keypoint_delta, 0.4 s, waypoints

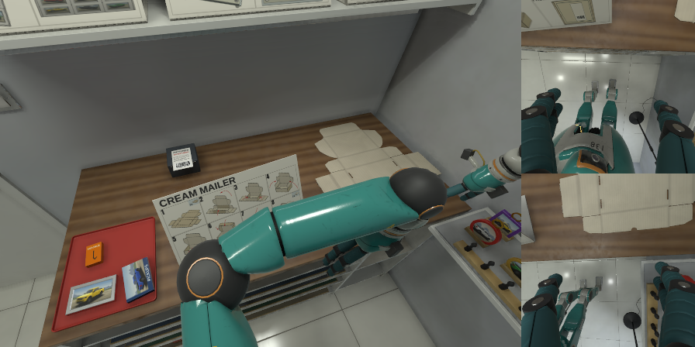R 522 541 378, -17 97 18, 95 11 29, 126, tips 0 -75 146, 12 74 147, -12 74 147. L 220 501 197, 0 100 0, 96 0 28, 126, tips 0 75 145, 12 -74 147, -12 -74 147. Base. Camera 1605, 1 76 65, 100 -1 0

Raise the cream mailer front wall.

R503503505499500498499501498t500500500i500500500m500500500 L503502504499501500499500499 B555452503
